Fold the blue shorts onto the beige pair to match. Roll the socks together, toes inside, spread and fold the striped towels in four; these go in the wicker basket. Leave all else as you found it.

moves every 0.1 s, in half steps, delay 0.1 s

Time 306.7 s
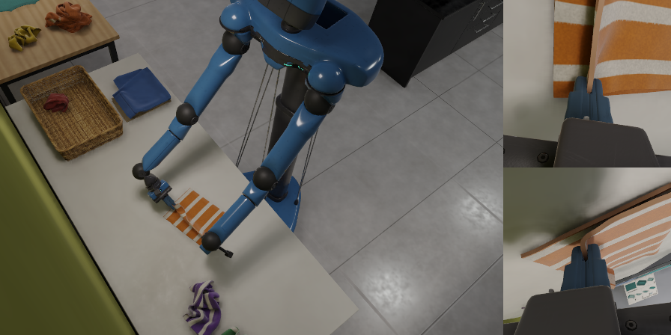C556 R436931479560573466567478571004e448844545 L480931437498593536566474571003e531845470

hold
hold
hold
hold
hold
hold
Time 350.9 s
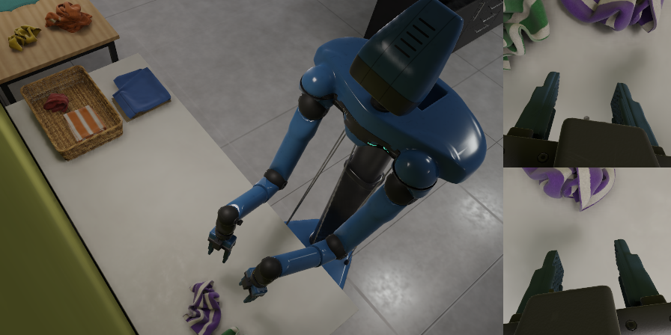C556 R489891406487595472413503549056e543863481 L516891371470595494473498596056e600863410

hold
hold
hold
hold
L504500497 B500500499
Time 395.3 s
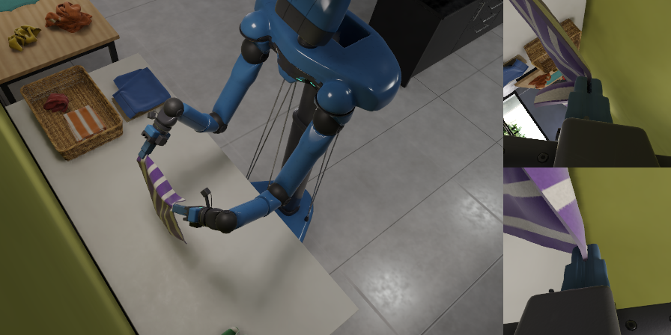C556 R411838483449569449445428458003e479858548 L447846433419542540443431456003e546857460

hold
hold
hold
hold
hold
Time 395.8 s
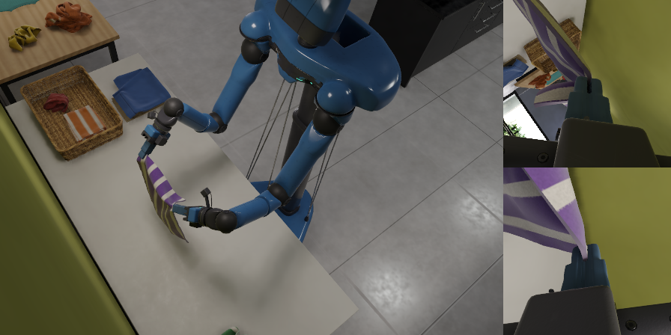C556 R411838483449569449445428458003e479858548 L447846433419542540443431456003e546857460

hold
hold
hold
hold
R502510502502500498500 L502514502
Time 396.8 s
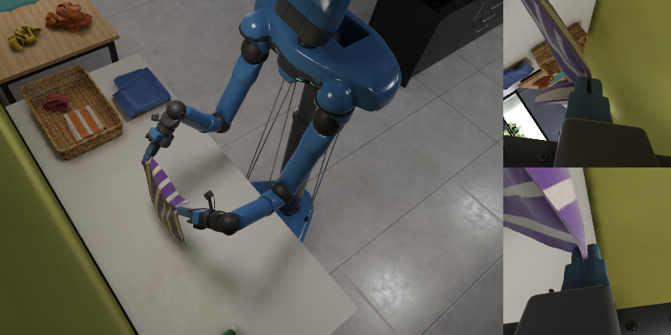C556 R415846486452573451442432456003e483861551 L451855437420543541441433455003e550860464

R553534541505500495500 L550530539505500495500
R551534541507500493500 L550530539505500495500
R548536537507500493500 L548534537503500495500
R546540536505500493500 L546538536503500495500
R545544534505500493500 L543540534503500493500
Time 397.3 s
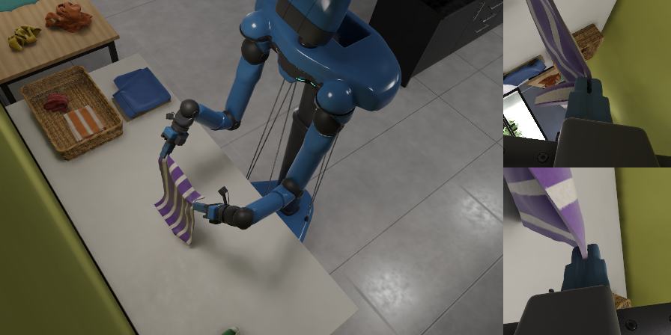C556 R429856497456578455438437452003e494868561 L465864447421545542438438452003e561868475

R543546534505500495500 L541542535503500493500
R541548533505500495500 L541546533503500493500
R541550531503500495500 L538548529501498494500
R541552531505500493500 L538548529500498492500
R539550533505500493500 L539548531500498492500
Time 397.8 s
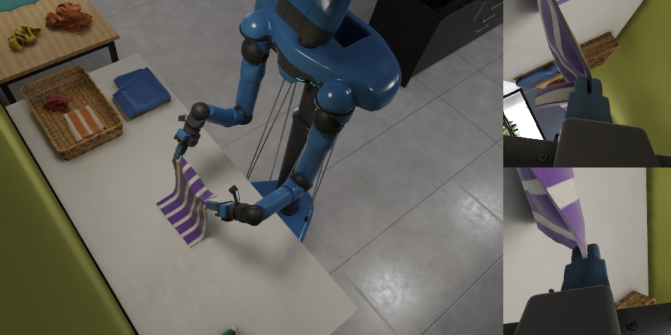C556 R441870506460581458435442450003e508872573 L476877456424549542435442450003e572871486

R539550531503500495500 L538548529502498491500
R541552531503500495500 L538548529502498491500
R541550531505500495500 L539546531501498494500
R541550531505500495500 L539546531501498494500
R541552531505500495500 L538548529502498491500
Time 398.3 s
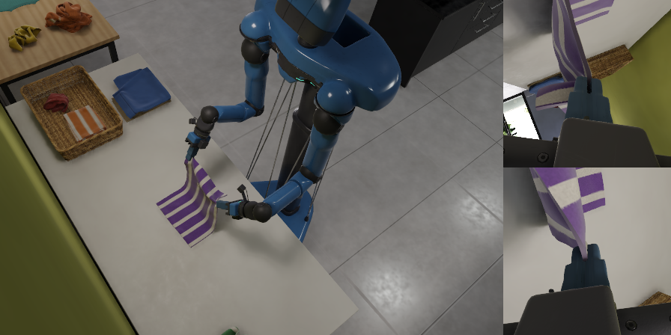C556 R452884515464585461432448448003e521872587 L487890464426554541433448448003e583872497

R539552531503500493500 L538550529502498491500
R539550531503500493500 L539548531500498492500
R541550533505500495500 L539548531501498494500
R541552533505500495500 L539548531503498493500
R541552531503500495500 L538548529502498491500
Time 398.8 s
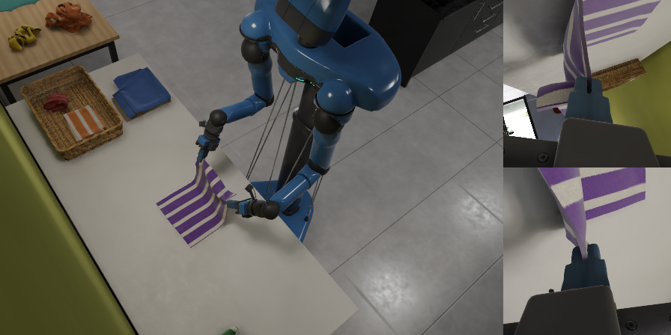C556 R463899524468588465430453446003e533868600 L498904473429558541430453446003e592871507

R538550529503498495500 L538546529500498492500
R539550531505498495500 L536546530500498492500
R539552531505500493500 L536546528502498489500
R538554529503500493500 L534546526504498489500
R538554527503500495500 L531544524504498489500
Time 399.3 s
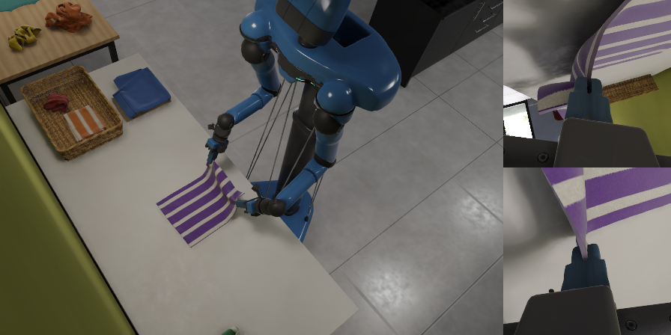C556 R474913532473591468428459444003e541863611 L508917481434563540428460444003e599868515

R536554528505500495500 L531542524504498487500
R536556528505500493500 L531540522503498485500
R534554528505500493500 L529540523504498487500
R529542523 L524532518502500489500
R521528514502500498500 L517522513502500491500
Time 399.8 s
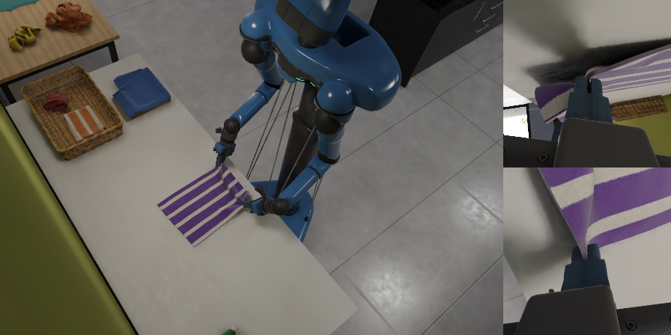C556 R484928540478593471426465443003e544859619 L516929487441569541425470441003e603866519

R512516508502500498500 L509512506
hold
L500500500
hold
hold
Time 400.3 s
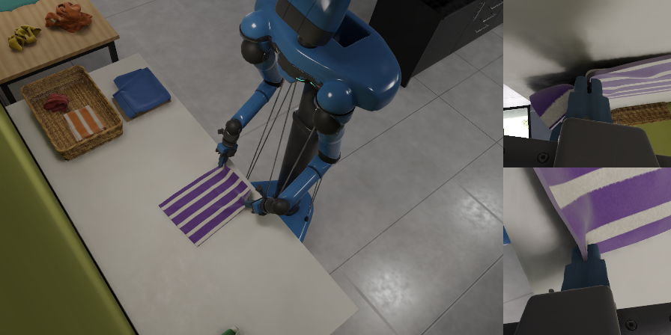C556 R486931541479593472426466443003e544858621 L518931488443570542424473441003e604866520

hold
R493488495502498500500 L495492495500498500500
R483476487502496500500 L490484490500494500500
R475464478502492498500 L482474483502492498500
R470456473502490498500 L480468480504490497500
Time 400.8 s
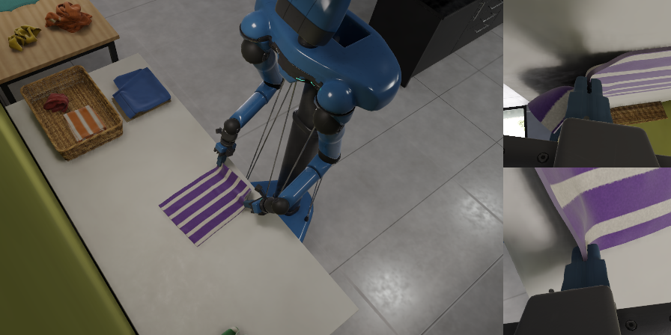C556 R484928539479594472427466441003e544859619 L517929487442571540426473439003e604866519

R466454470504490497500 L477466476504490497500
R463456468503492495500 L475468476504492497500
R461460467503492495500 L473472477504494497500
R461466465505494495500 L473476475503494495500
R458470463505496495500 L470478471505496495500
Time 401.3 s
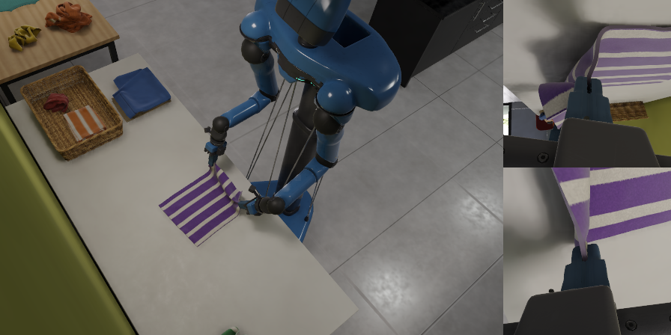C556 R474916531485595473431470434003e539865606 L510920481441571538430477433003e601868515

R456474462507498495500 L468482470507498495500
R455478460507500495500 L467486468507500493500
R455482460507500493500 L467488468507500493500
R453486460507500493500 L468490470507500493500
R453488460507500493500 L470492471507500493500
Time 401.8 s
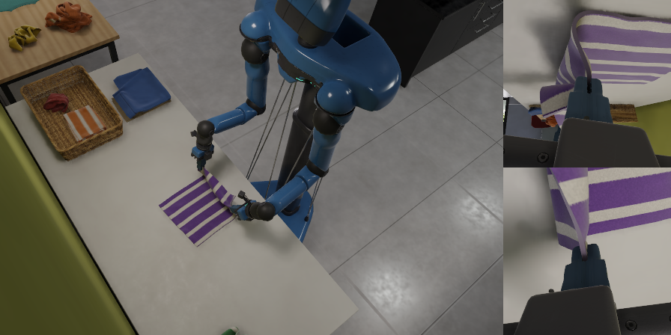C556 R461910520491597478430478432003e523871589 L501916472445572541429485431003e591871505

R455494460507500493500 L470496471506500491500
R455500460507500495500 L470500471508500490500
R455506460507500495500 L470504471510500488500
R457512459507500493500 L472508471510498488500
R455516460509500492500 L472512473509500486500
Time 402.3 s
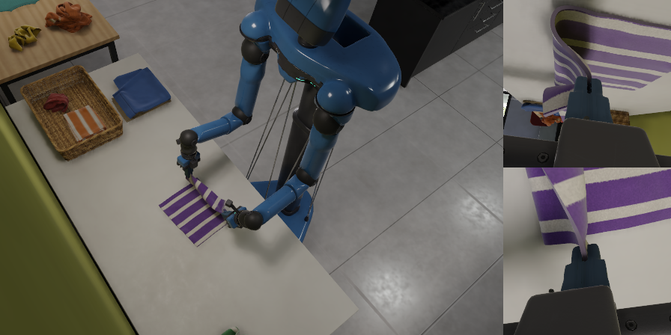C556 R449910508497599485429487430003e507872573 L492916464452574547429498430003e579872493

R455518460509500492500 L473514475509500486500
R455520460507500493500 L473514475509500486500
R458522461507500493500 L473514475509500486500
R460526463507500495500 L475518474511500486500
R461530465507500495500 L475522476511500486500
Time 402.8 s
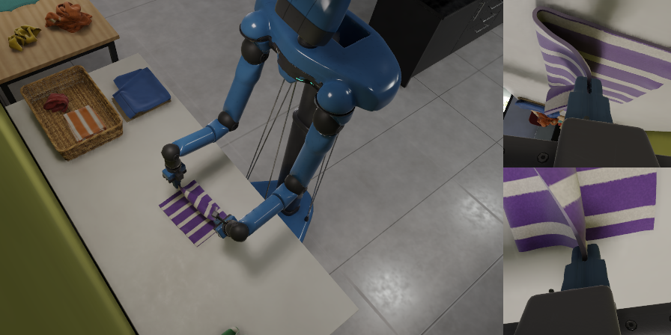C556 R436916497505600493429499430003e492866558 L484920457462575554429514431003e566870481

R463536467509500494500 L477524478509500484500
R465540468509500494500 L478526480509500482500
R467542468509500496500 L478528480511502482500
R468542470509500496500 L480528480511502484500
R475536476507500497500 L484524483508500486500
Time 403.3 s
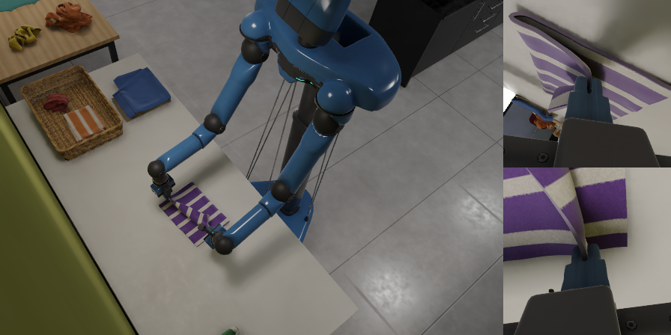C556 R426927488511599502429509430003e478856544 L478928451474573563432533434003e551862467

R483524485506500497500 L489516488504500491500
R493512493 L495506497501500496500
L500500500
hold
hold
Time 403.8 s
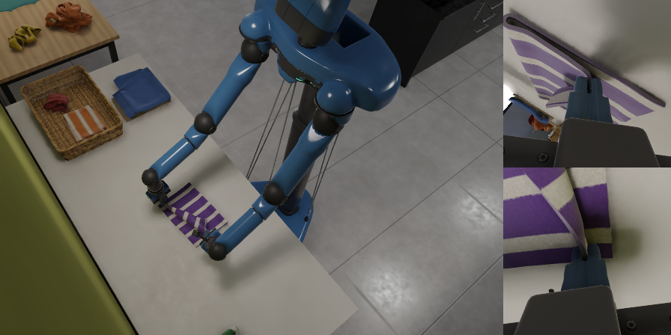C556 R423932485513599505429512430003e469845535 L476931449479573565435539435003e542855460

L500500500502500500500
L500500500
hold
hold
hold
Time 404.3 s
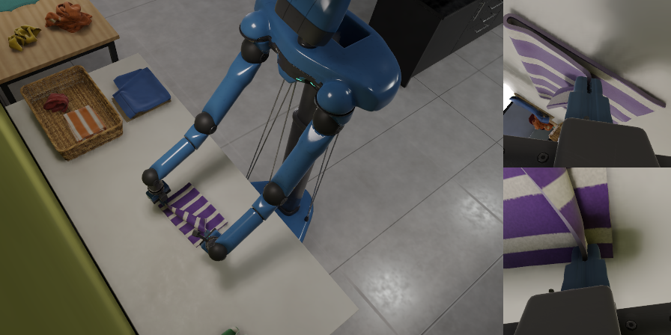C556 R423932485513599505429512430003e469845535 L476931449479572565435539435003e542855460

hold
hold
hold
hold
hold
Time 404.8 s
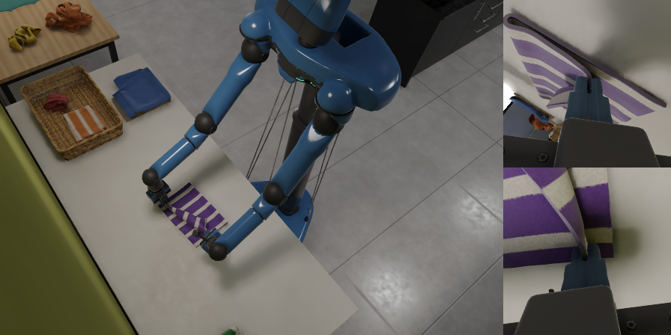C556 R423932485513599505429512430003e469845535 L476931449479573565435539435003e542855460

hold
hold
hold
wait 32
L500498500502490491500
L500496500505480483500
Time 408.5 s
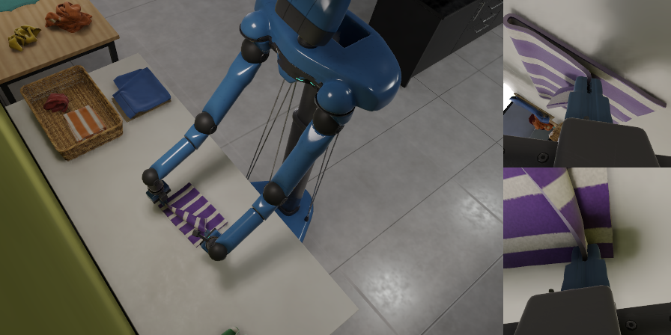C556 R423932485513599505429512430003e469845535 L476931449478573565436540435003e542855460

L500496500506476478500
L500496500506474478500
L500496500506474480500
L500498500506474480500
L498496498506474480500
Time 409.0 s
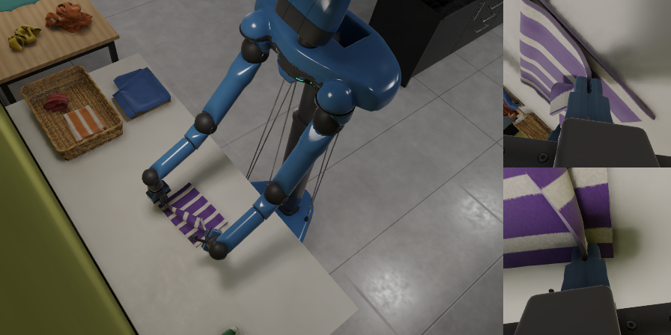C556 R423932485513599505429512430003e469845535 L475930449477573564462554425003e543856461

L498496498506476480500
L500496498506476480500
R500500500500500500511 L500496500504476481510
L500498500502486489509
R500500500500500500525 L500500500500496498520
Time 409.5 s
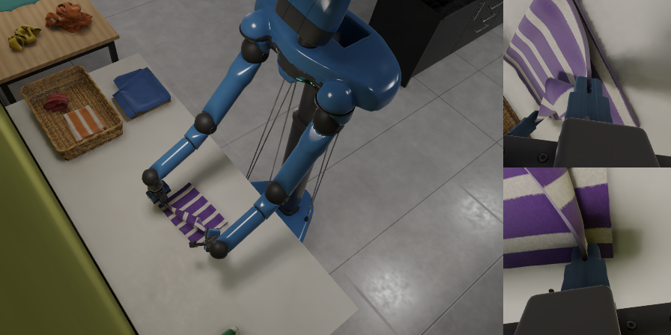C556 R423932485512599505429512430003e469845535 L475929448476574563490562422003e544857462

L498498498
R500500500500500500531 L498498498498500500531
hold
L500500498498500502518
R500496498498500502500 L495498497495504505500
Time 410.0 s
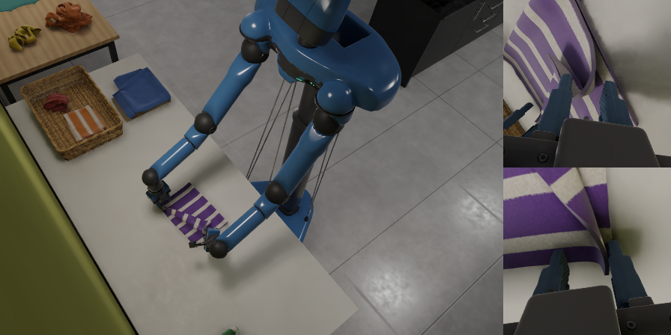C556 R423932485512599505429512430043e469845535 L475929448476575562490561422035e545858462

R497492496496500503500 L491494494492508510500
R495488495495500505500 L484490491485512515500
R492484491493500507500 L479490488479514518504
R492482491493500507503 L477488486479516518500
R493482493493500505500 L479488486480516520500
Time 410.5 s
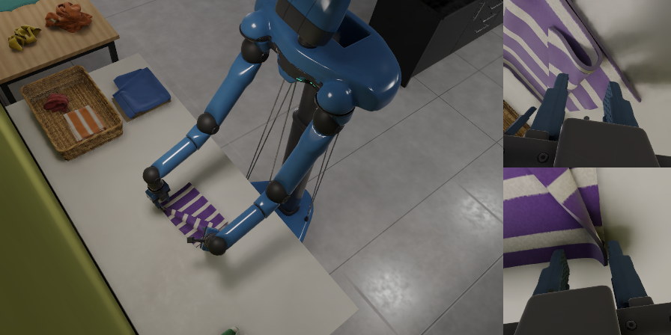C556 R421929483508600500429506430043e471848537 L471927445472579554475548416039e545859464

R493482493493500505500 L479488486480516520500
R495482495495502505505 L479488488479518518504
R497482496495506505500 L482486491479520516500
R502484502493510505500 L486488492480520514500
R509484506493514503500 L489486494482522512500
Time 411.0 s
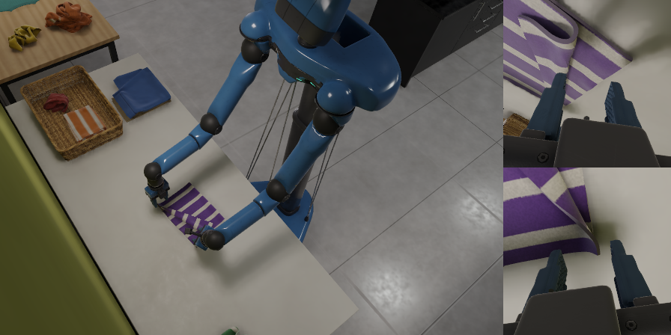C556 R420924482502600494427498432048e474852540 L465924442466583544453525415043e546860466

R514484509494518501500 L493484497483526509503
R517484513494520501500 L496484499483528507500
R517484515494522501503 L498484498483528505500
R518486517494524501500 L498484500484528503500
R520486517494524499504 L498486500484528503503
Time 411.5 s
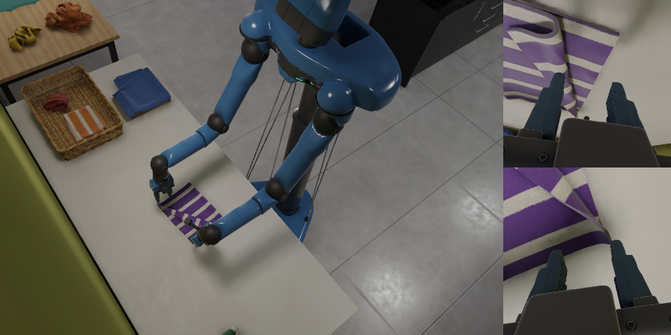C556 R424920485499599488415492448048e481859547 L464920441470588538431508428046e545860467

R520486517494524499500 L498486500485528505500
R519484515494524499500 L498484502485530505500
R519484515494524499500 L498484500482530503500
R520486517494522501500 L498484500482528503504
R520486517494522501500 L498484500485528505500
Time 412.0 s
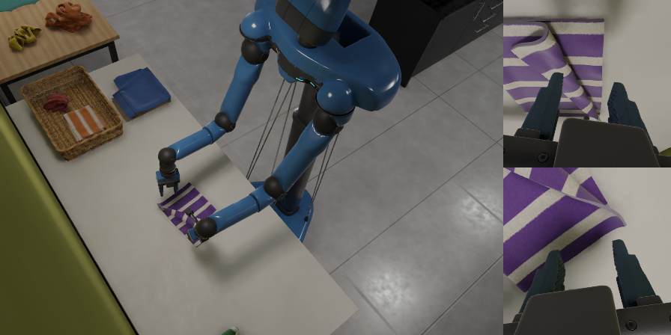C556 R429915489495598482405490469052e488864555 L463915441476592531414495449053e543859468

R520484517494524499503 L498486500485528505500
R520484517494524499500 L498484500484528503500
R518486517494524499504 L500484500484530503503
R517486515494524499500 L498484498483530505500
R517486515496522501500 L496486499485528505500
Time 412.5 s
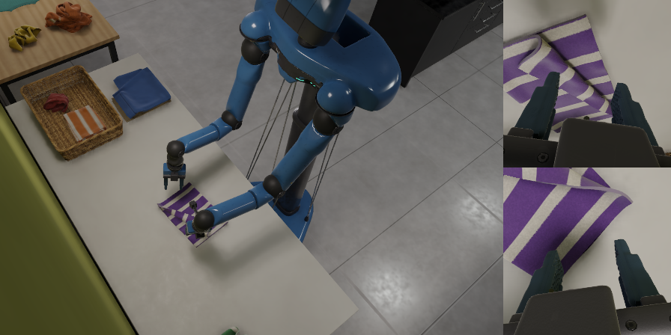C556 R435911494490597478401489492056e496868562 L462911441480595523404485477056e542859470

R517488513496518501500 L498488498488522502500
R512490508496514501500 L498490500490516502500
hold
hold
hold
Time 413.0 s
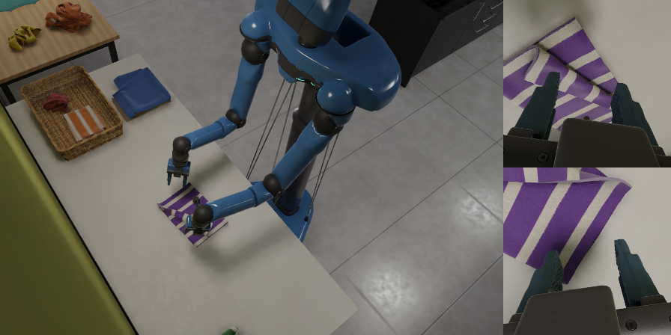C556 R438909496487596477401488506056e500870566 L462909441480597517402481493056e542860472

L507504513497504496500
R500500502 L516508528493510493500
L523514544488516490500
L530520557485520487500
L532520561483522487500
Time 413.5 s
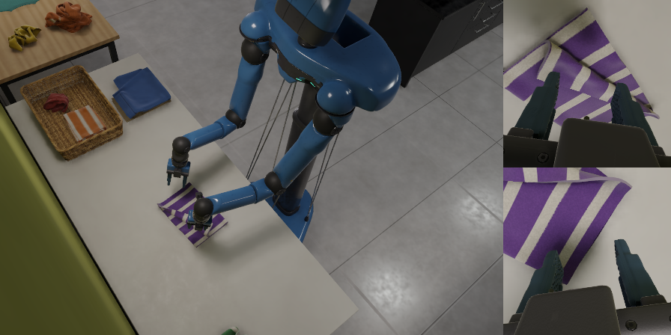C556 R437909496487596477401488505056e500870566 L465911448488598512401487504056e543862476

L532522561485522487500
L530526559487520486500
L527530556490520490500
L524538552493520495500
L522546549498520498500
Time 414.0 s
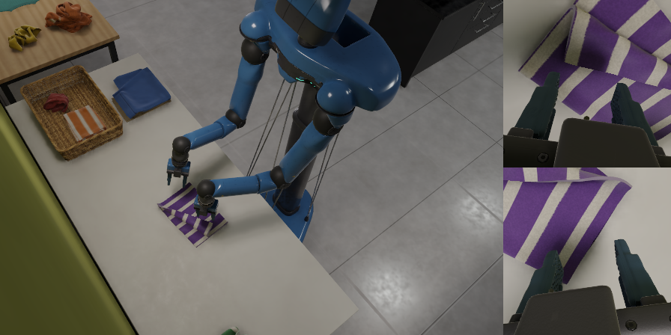C556 R437909497487596477401488505056e500870566 L474919465500600500403500524056e550866486

L516554538500516500500
L507558523500510500500
L502550510
L496536499500502500500
L487520486500504500500
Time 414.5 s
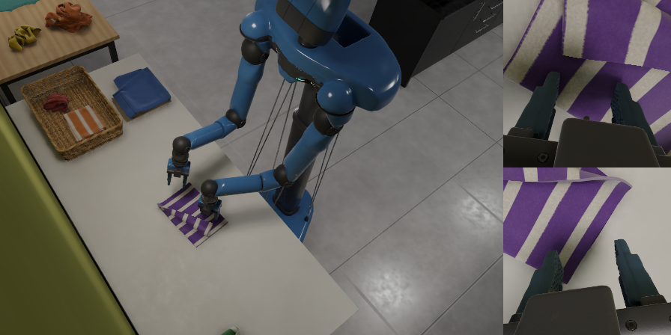C556 R438909497487596477401488505056e500870566 L476933472500600500406500535056e554868489

L477504476500506500500
L474498472500506500500
L474498470500506502500
L474500470500506502500
L474500470500506500500
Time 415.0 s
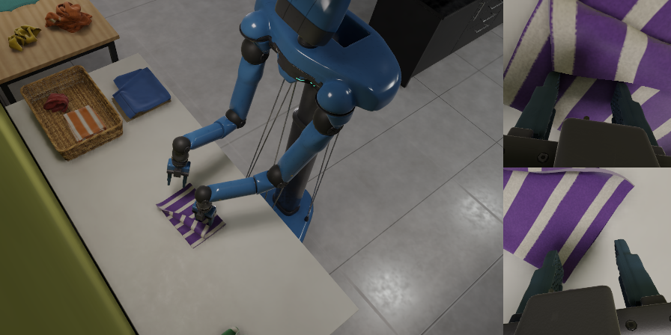C556 R437909497487596477401488505056e500870566 L470935465500600500408500540056e547865486

L474498470500506500500
L474498472500506500500
L474498472500506500500
L474498472500506500500
L476500472500506500500
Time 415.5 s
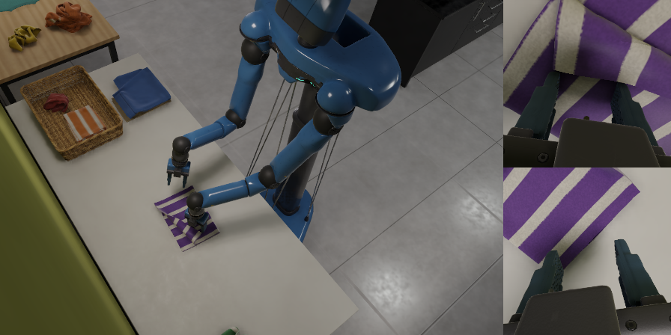C556 R438909497487596477401488505056e500870566 L463935457500600500411500545056e538860482

L476500472500508500500
L474498472500508500500
L474496472498506502500
L481488477496506503500
L487474484496506503500
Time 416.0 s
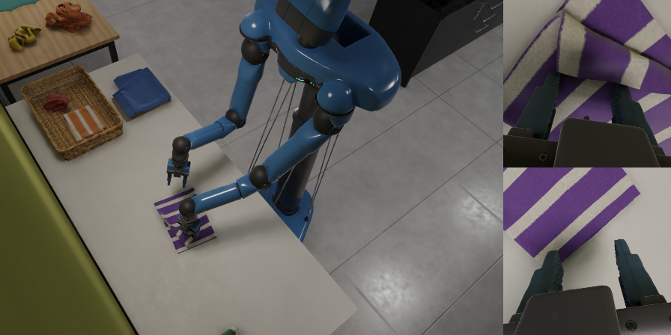C556 R437909497487596477401488505056e500870566 L456934449500600500414500551056e528853476

L491458483495508505500
L494448481495510505500
L505444485496510503500
L512442489498510500500
L517442491500512500500
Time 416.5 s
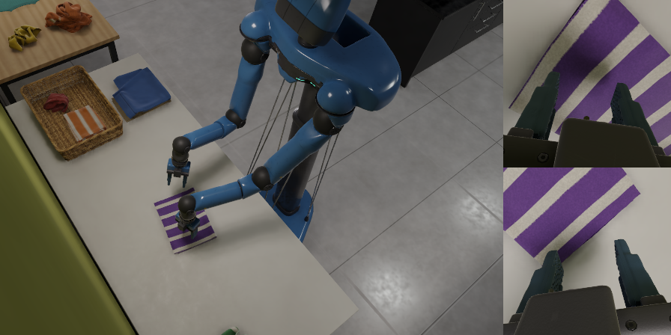C556 R438909497487596477401488505056e500870566 L455921445496600496419499558056e531854476

L519442492500512498500
L515454495500508498500
L509468496500506500500
L506482497
hold
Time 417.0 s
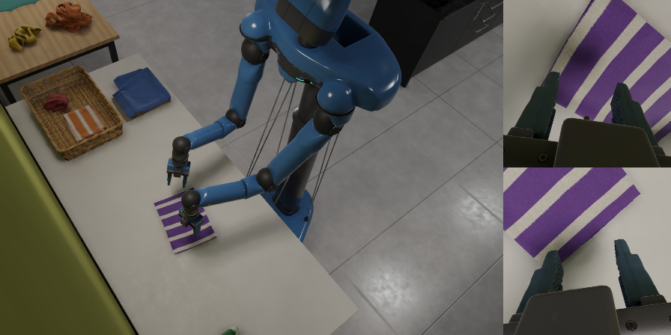C556 R438909497487596477401488505056e500870566 L458909443496600496424499565056e534857476

hold
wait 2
R500500498
R501500496 L502500498 B500501498
R501498494500498500500 L503500495500498500500 B499502496
R501498494 L507500495 B499503494
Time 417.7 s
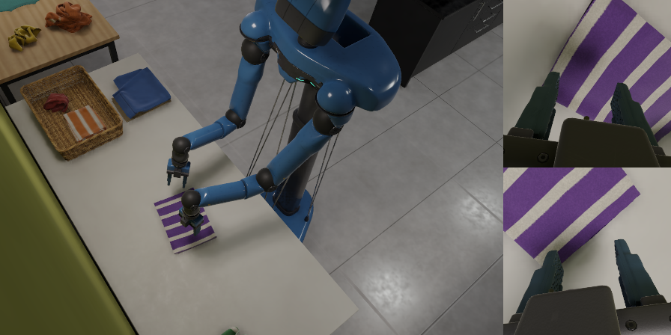C556 R438909496487596477401488506056e500870565 L458909443496600496424499565056e534857476

R502498491500496500500 L509498492500496500500 B499503493
R502498489500496500500 L508498490500496500500 B499504491
R500500488500496500500 L508500490500496500500 B499504490
R501500485500496500500 L510500490500496500500 B499505488
R503500483500494500500 L512500487500494500500 B499505487
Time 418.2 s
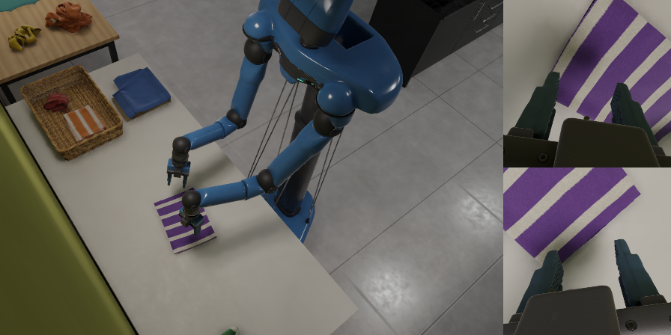C556 R438909496487596477401488505056e501869564 L459909443496600496424499565056e535857475

R502500481500494500500 L514500487500494500500 B499506486
R502498479500494500500 L513500485500494500500 B498506484
R502498479500494500500 L513500483500494500500 B498507483
R502500479500492500500 L515498485500492500500 B498507482
R504500477500492500500 L517498482500492498500 B498508481
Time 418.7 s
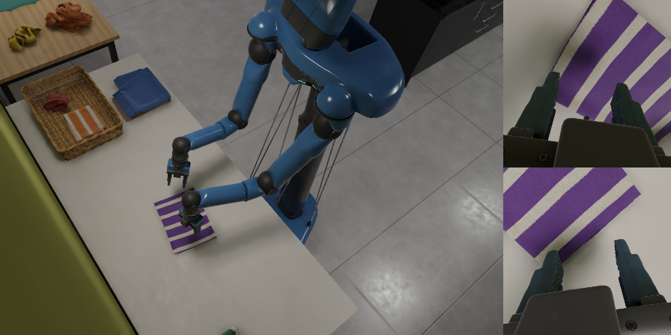C556 R438909496487596477401488505056e503868563 L459909443496600496424499565056e535858473

R503498473500492500500 L519500480500492498500 B498508480
R503498473500492500500 L519500480500492500500 B498508479
R503500473500492500500 L519500480500492500500 B498509478
R503500473498490500500 L519500480500490500500 B498509478
R503500473500490500500 L520500480500490500500 B498509477
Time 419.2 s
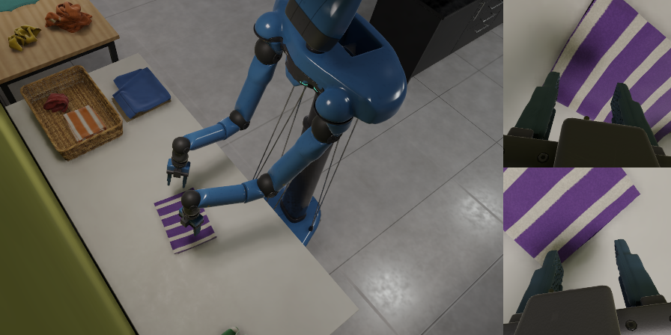C556 R437909496487596477401488505056e505867561 L459909443497600496424500565056e536860471

R502498471500492500500 L520498480500492500500 B498509477
R502498471500492500500 L520498478500492500500 B497510476
R504500471500490500500 L520500478500490500500 B497510476
R504498471500490500500 L522500477500490500500 B498510476
R504498471500490500500 L522500477500490500500 B498510476
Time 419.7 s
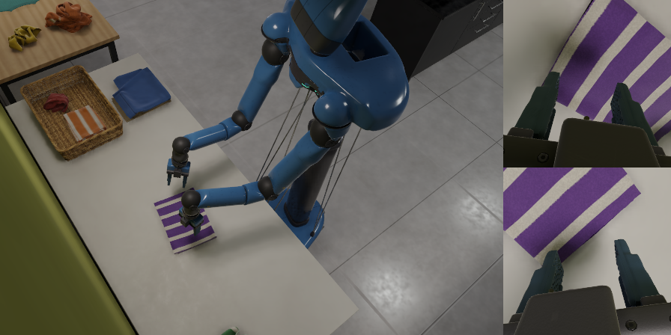C556 R438909496487597477401488505056e507865559 L459909443496600496424499565056e536861469

R502500469500490500500 L518500478500490500500 B498510476
R501500471498490500500 L518500478500490500500 B498509477
R503498473498492500500 L520500478500492500500 B498509477
R503498473500492500500 L520500480498492500500 B497509477
R503498473500490500500 L520498480498490500500 B497509478
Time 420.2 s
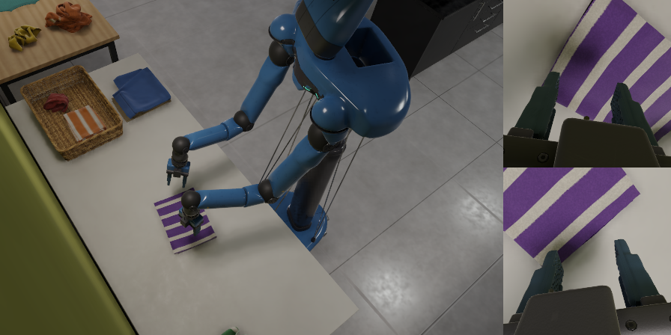C556 R437909497487596477401488506056e509862556 L458909443496600497424499565056e537863466

R503500473500492500500 L519500482500490498500 B498509479
R503500475500492500500 L517498480500492500500 B498508479
R501500475500492500500 L517500480500494500500 B498508480
R502500477500492500500 L515500483500494500500 B498508481
R502498479500492500500 L515500485500492500500 B498507482
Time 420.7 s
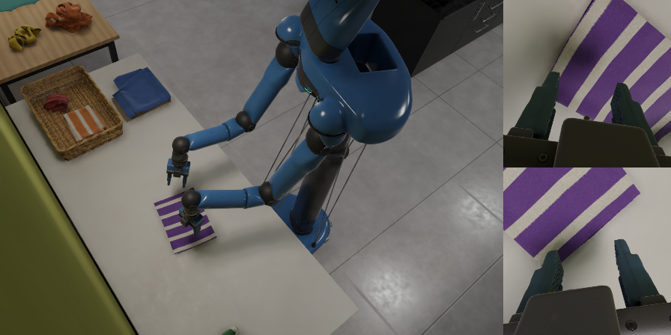C556 R437909497487597477401488505056e511860554 L459909443496600496424500565056e537864465

R502498479500494500500 L515500485500492500500 B498506484
R502498481500494500500 L514498487500494500500 B499506485
R503498483498494500500 L512498487500494500500 B499506486
R501500484498496500500 L510500488 B499505487
R501500485500496500500 L508500490500496498500 B499505489
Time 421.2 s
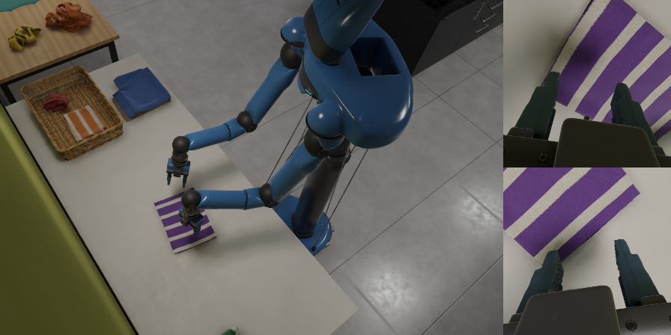C556 R437909497487596476401488505056e513858552 L459909443496600496424499565056e537865463

R502498489500496500500 L509500492500496498500 B499504490
R502500491 L507500493500496500500 B499503492
R501500494500498500500 L507500495 B499503493
R501500494 L506498497 B499502495
R501500496500498500500 L504498497 B499501497
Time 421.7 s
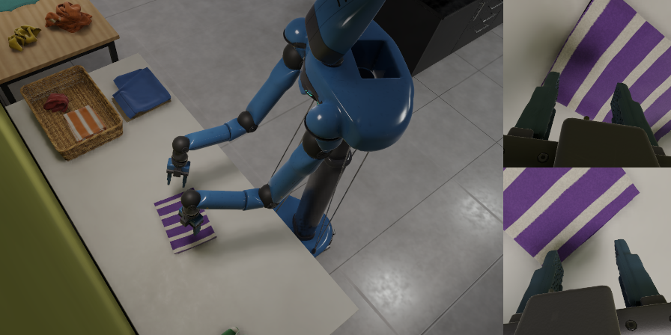C556 R437909497487596477401488506056e514857551 L458909444496600496424500565056e537866462

L502500498500498500500 B500501498
hold
hold
hold
L500498500
